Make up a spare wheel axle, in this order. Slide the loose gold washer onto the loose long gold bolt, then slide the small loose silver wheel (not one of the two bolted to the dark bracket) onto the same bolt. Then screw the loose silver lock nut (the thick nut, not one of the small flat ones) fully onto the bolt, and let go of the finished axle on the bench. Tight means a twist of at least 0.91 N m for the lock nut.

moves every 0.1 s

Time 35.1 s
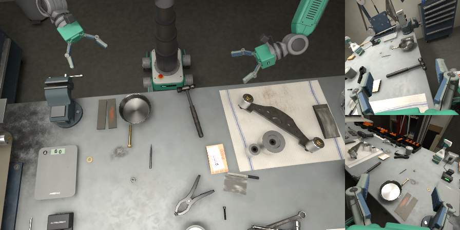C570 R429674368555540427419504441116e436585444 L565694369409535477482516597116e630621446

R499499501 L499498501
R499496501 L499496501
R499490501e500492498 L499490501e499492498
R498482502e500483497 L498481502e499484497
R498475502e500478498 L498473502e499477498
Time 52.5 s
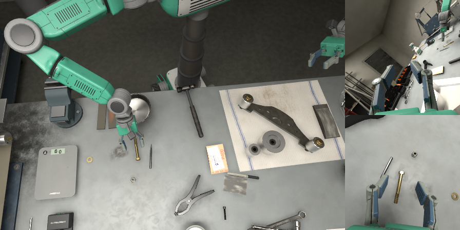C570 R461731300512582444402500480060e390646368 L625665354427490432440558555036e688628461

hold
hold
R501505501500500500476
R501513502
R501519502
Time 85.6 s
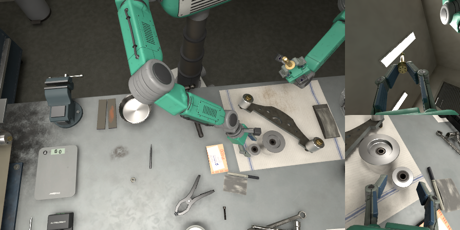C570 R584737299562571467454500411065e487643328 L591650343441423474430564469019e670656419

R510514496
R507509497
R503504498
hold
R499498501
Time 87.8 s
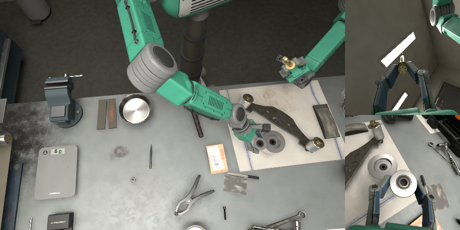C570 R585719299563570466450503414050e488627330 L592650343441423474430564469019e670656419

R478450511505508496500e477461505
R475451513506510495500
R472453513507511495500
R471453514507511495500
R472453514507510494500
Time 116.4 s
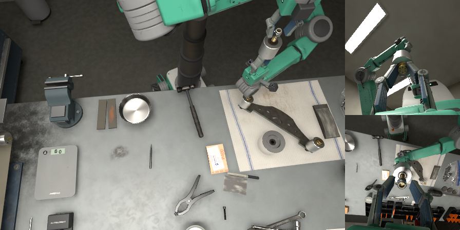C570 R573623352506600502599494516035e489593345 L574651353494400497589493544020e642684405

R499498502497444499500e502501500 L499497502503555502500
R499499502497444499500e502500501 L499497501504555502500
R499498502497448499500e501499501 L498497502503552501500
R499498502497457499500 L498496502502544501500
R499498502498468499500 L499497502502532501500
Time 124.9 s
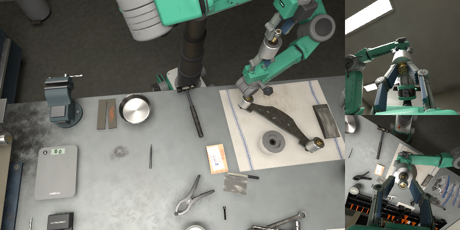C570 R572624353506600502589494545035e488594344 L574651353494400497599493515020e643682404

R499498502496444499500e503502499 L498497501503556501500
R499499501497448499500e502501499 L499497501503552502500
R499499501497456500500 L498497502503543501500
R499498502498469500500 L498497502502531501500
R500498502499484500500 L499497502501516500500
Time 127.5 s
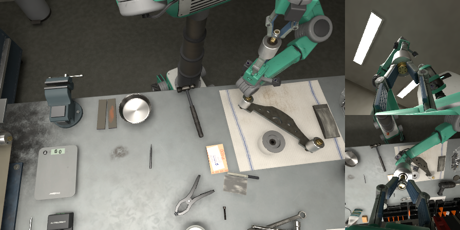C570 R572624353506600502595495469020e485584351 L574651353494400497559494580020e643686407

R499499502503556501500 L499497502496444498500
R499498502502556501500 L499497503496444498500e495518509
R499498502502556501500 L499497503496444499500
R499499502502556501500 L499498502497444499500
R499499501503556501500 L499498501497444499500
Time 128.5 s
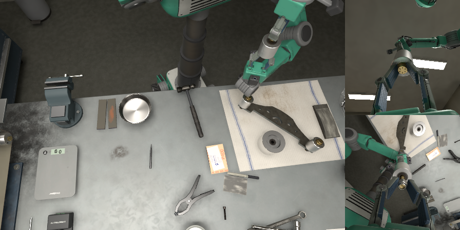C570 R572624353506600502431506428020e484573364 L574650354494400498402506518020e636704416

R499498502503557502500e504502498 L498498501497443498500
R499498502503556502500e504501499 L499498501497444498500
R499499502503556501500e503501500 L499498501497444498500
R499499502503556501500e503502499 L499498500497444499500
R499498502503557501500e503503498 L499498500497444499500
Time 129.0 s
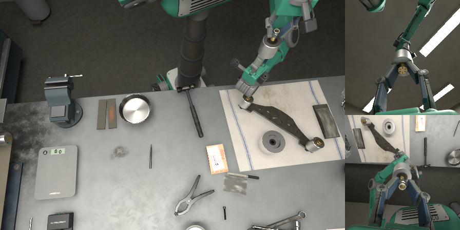C570 R572625353506600502402505521020e484573364 L574651354494400498433505426020e628713422

R499498501503556501500e503501499 L499497500497444499500
R499499501503556501500e503500500 L499498501498444499500
R500498502503555501500 L499498501498445499500
R499498502502548501500 L499498501498453499500
R500498502501537501500 L500497502498463499500
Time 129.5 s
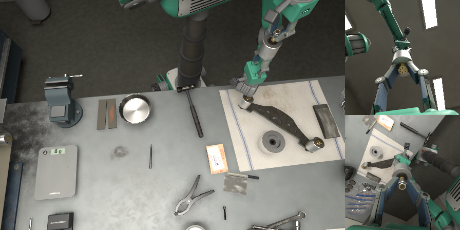C570 R572625353505600502455501589020e485570367 L574651353494400498516501401020e617720427

R500498502501521500500 L500498502499479499500
R500498501500508500500
hold
L499498501500499500500
hold
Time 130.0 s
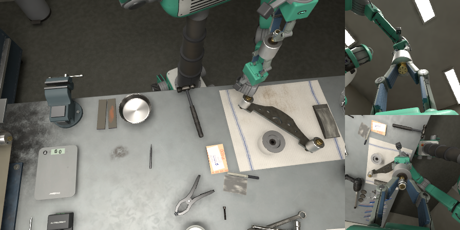C570 R572625353505600502479499598019e485569369 L574651353494400497540500408020e615721428

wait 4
L500498502
hold
R500497501
hold
hold
R499498502499501500515
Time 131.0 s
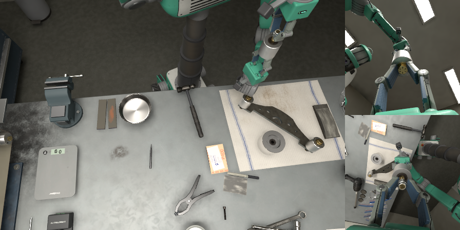C570 R572625353506600502479499598019e485569369 L574651353494400497540500409020e615721429

hold
hold
hold
hold
R500499502500500500500
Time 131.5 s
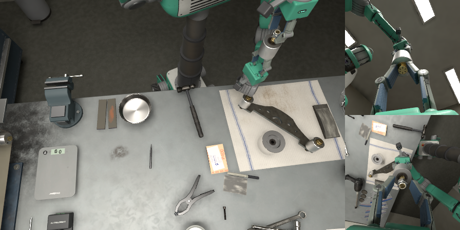C570 R572624353506600501480500598035e485569370 L574651353494400497541500409020e615722429

R500499502500498500500 L499497502500502500500
R500499502499488500500 L499497502500512500500
R499498501499475500500 L499497502501526501500
R499498501498460499500 L499497501502540501500
R499499501497450499500 L499497501503550501500
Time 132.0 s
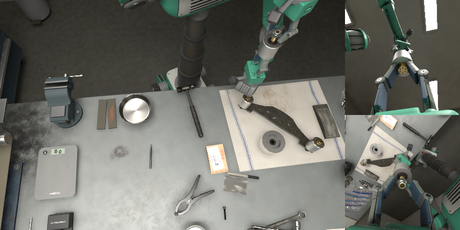C570 R572624353506600501448502585035e485571366 L573651353494400497507502400020e619719427

R499500502497446499500 L499497502503554501500
R500499502497445500500 L499497503503555502500
R500499502497445499500 L499497503503555501500
R500498502497445499500 L500496503503555501500
R499499501497445499500 L500496503503555501500
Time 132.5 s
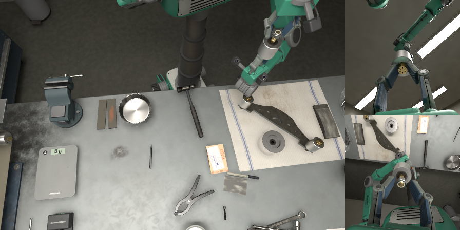C570 R572624353506600502400506492035e484579356 L573651354494400497414507449020e630711421

R499499502497445499500e505520482 L499497503503555501500
R499499502497444499500 L500497502503555501500
R499498502497445499500 L500497502503555502500
R499498502496445499500 L500496502503555502500
R499499502496445499500 L500497503503555501500
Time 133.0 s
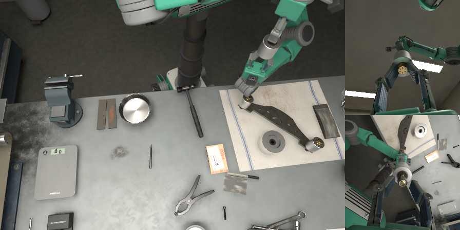C570 R572624353506600501446504416035e486588348 L574651354494400497407504537020e637702415

R500499502497444499500 L500497502503555501500e508484491
R500499502497444500500 L501497502503555501500
R500499501497445500500 L501496501503555502500
R499499502497445499500e504507496 L501496501504555502500
R499499502497445499500 L500497501504555501500
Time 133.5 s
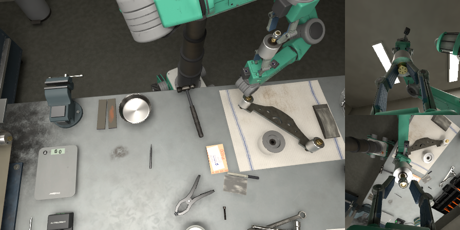C570 R572625353506600502552498414035e488594344 L574651354494400497491497600020e641693410

R499498502497445499500e501501500 L499497501503555501500
R499498502497445499500 L499497501503556502500
R499498502497445499500e501500500 L500496501503556502500
R499499501497445499500e502501499 L500497500503555502500
R499498501496444499500e501499500 L499497500503555501500
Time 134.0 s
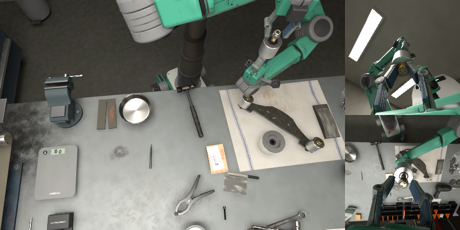C570 R572624353506600502600494498035e488594344 L575651353494400497580494559020e643685406

R499499502496444499500e502503499 L499497500504555501500
R499499502497445499500e502501500 L499496501504555501500
R500499502497445499500 L498497501503555502500
R500498502497446499500e502500500 L498497501503554502500
R499499501497453500500 L498497501503547501500
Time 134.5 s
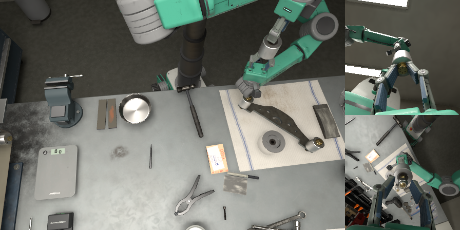C570 R572625353506600502563495578035e488595343 L574651353494400497596495474020e642678402

R499498501497462499500 L499497501502538501500
R499499502499477499500 L499497502501522501500
R499499502 L499497501500508500500
hold
L500497502500500500500
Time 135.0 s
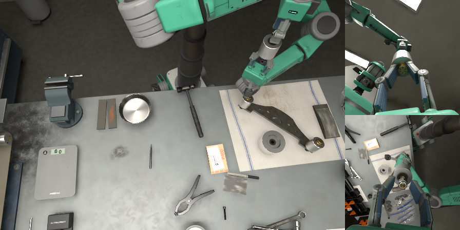C570 R572624353506600502531496595035e489596342 L574651353494400498581496441020e642676401

hold
hold
R499498502499500500465
R498498502
hold
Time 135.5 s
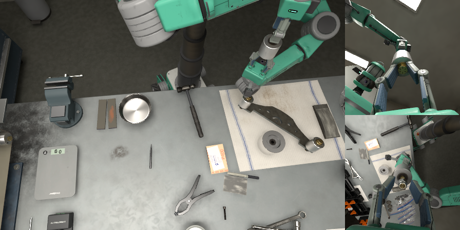C570 R572624353506600501531497595035e489596343 L574651353494400497581497441020e642676401

hold
hold
hold
hold
R499499502500503500500 L499497502500497500500
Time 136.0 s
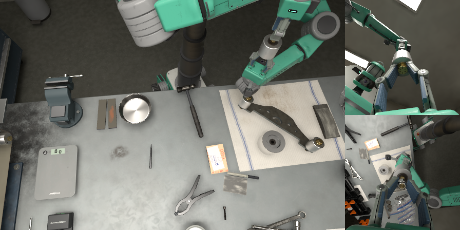C570 R572624353506600501531497595020e488596343 L574651353494400497581497441020e642676401

R499499502501514500500 L499497502499486499500
R499499502502528501500 L500497502498472499500e500510504
R500499501502541501500 L500497502497459499500e501522511
R500499501503551501500 L501497502497449499500
R499499502503555501500 L501497503496445498500
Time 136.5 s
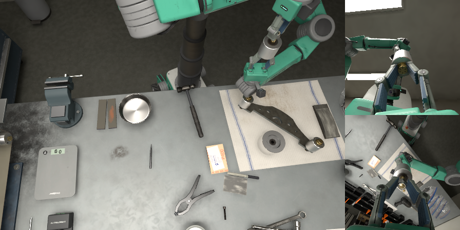C570 R572624353506600502582494556020e487592345 L574651353493400497600493503020e643682404

R499499502503556501500 L501497503496444499500
R499499501503556502500e497484512 L500497503496444499500
R499499501503556502500 L500497503496444499500e495518508
R499499501502556501500 L500497503495444499500
R499499501502556501500 L500497503495444499500
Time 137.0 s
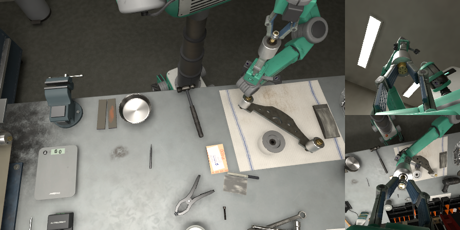C570 R572625353505600502592496460020e485584351 L575651354493400497550494586020e642690409

R499499501503557501500 L499497503495444499500
R499499501503556501500 L498497503496444499500
R499499501502556501500 L498497502496444499500e494512505
R499499502502556501500 L498497502496444499500
R499498502502556500500e502484520 L499497502497444499500
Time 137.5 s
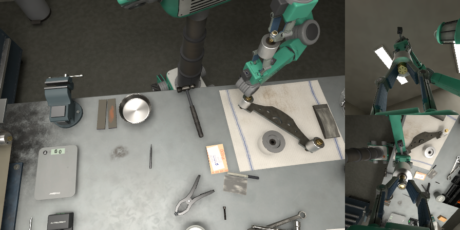C570 R572625353505600502514501401020e484576359 L574651354493400498453502588020e640697413

R499498502502556501500e502488515 L499497502497444500500
R499498502502556501500e503495507 L499497501497444499500
R499499501502556501500e503499502 L499498500497444499500
R499500501503556501500e502502499 L499498500496444499500
R499499501503556501500e502502498 L498498501496444499500
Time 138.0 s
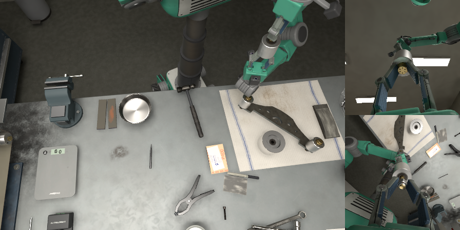C570 R572625353506600502424505436019e484573364 L574651354494400498400506507020e634706418

R499499502503556501500e503501499 L498498501497444499500
R499499502503556501500e503501500 L498498500497444499500
R499499502503557501500e503502499 L498498500497444498500
R499498502503557501500e503502498 L499497500497444498500
R500498502503556501500e503501499 L499497500497444498500
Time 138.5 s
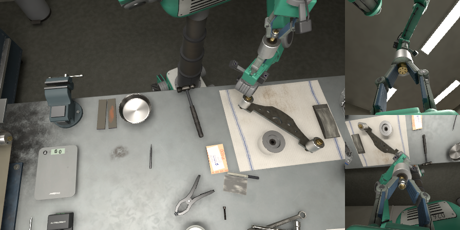C570 R571625353506600501405505531020e484572364 L573651353494400499441505419020e625715423

R500499502503556501500e503500500 L499498500498444499500
R499499502503556501500e503500501 L500498500498444499500
R499498502503555500500e502498504 L500497501498446499500
R499498502502547500500 L500497501498453499500
R499498502502537501500 L500498502498463499500e486505504
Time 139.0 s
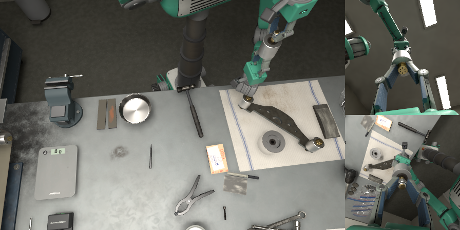C570 R571625353506600502461501592020e484571366 L574651353494400497523501403020e614722429

R500499502501522501500 L500498502499479499500
R500498501 L500498502499492500500
L500498501
hold
R499498501499500500515
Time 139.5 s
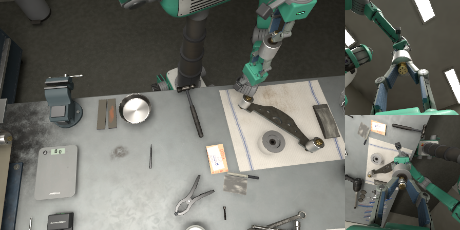C570 R571625353506600502479499598020e485569368 L574651353494400497540500409020e612723430

hold
hold
hold
hold
hold
R500499502500499500500 L499497502500502500500
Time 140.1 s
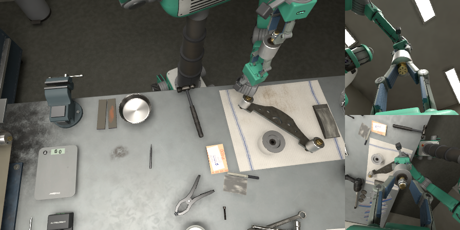C570 R571625353505600501479500598035e485569369 L574651353494400498541500409020e612723430

R500499502500489500500 L499497502501514500500
R500499502499478500500 L499497502502527501500
R500499501498467499500 L499497502502541501500
R499499501497459499500 L498497502503550501500
R499499502497455499500 L498497502503554501500
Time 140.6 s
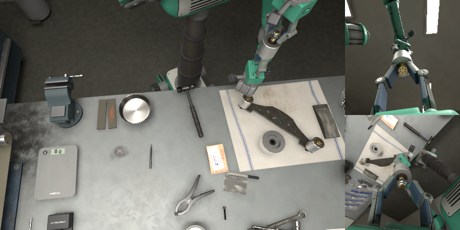C570 R572625353506600501445502584035e484573363 L573651353494400497496503400020e619719427

R499499502498455499500 L498497503503555501500
R499499502498455500500 L499496503503555501500
R500499502497455500500 L499497503503555501500
R500499502497455499500 L500497503503555502500
R499499502498455499500 L500497504503555502500
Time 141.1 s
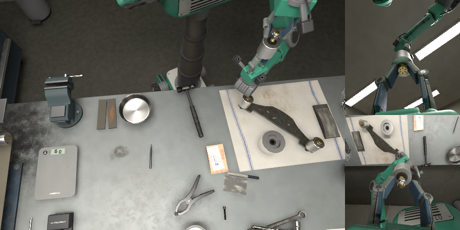C570 R572626353505600501401505516035e484579356 L573651354494400497414507450020e630711421

R499499502498455499500 L500496504503555501500
R500499502497455499500 L500496503503555501500
R500499502497455499500e506517486 L501497503503556501500
R499499502497455500500 L501497503503556501500
R499499501497455500500 L501496502503555502500
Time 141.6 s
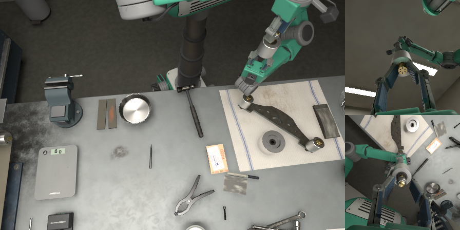C570 R572626353506600501427505432035e485587349 L574651355493400497418504556020e638701415

R499499501497455499500 L501496502503555502500
R499500502498454499500 L501497502503555501500
R499499502498455500500 L500497501503555501500
R500499502497455500500 L500497500503555502500e503486491
R500499502497455499500 L500497500503555502500
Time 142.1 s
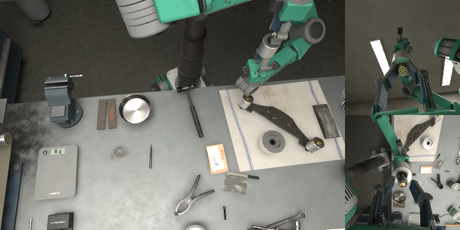C570 R572626353505600501501501400035e487593344 L574651354494400497504497600020e642692410

R499499502497455499500 L500497501503556501500
R499499502498455499500e503505497 L500496501503555501500
R499500502498454500500 L500497500504555501500
R499499502497455500500e502502499 L500497500504555502500
R499499501497455499500e502501500 L499497500503556502500
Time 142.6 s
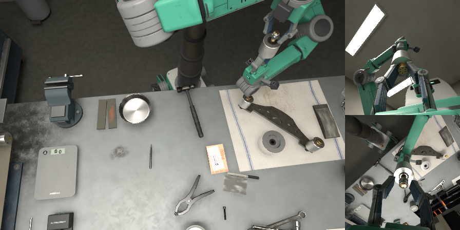C570 R572626353505600502574497433035e488596343 L575651354494400497587493549020e643684406

R499498501497455499500 L498496499503555501500
R499499502498455499500e502501500 L498497500503555501500
R500499502498456500500 L499497500504554501500
R499498502498462499500e502502499 L499497501503546501500
R499499502498471499500e500498501 L498497501502536501500
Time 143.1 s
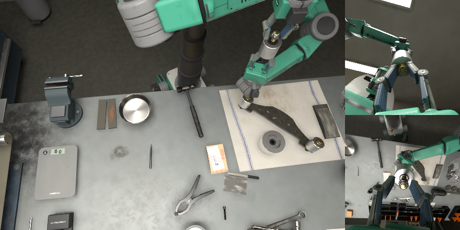C570 R572626353505600502600495500035e488596342 L574651353493400497593495463020e643678402

R499499501498484500500 L498497501501520501500
R499498502499494500500
L500497502500501500500
hold
hold
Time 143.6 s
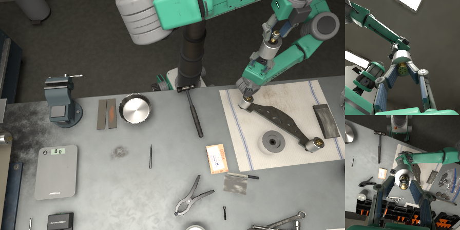C570 R572626353506600501598494521035e488595343 L574651353494400497581496441020e642677401

hold
hold
R499499502 L499497502
L499496502
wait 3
R500499502500500500465
R501499503
hold
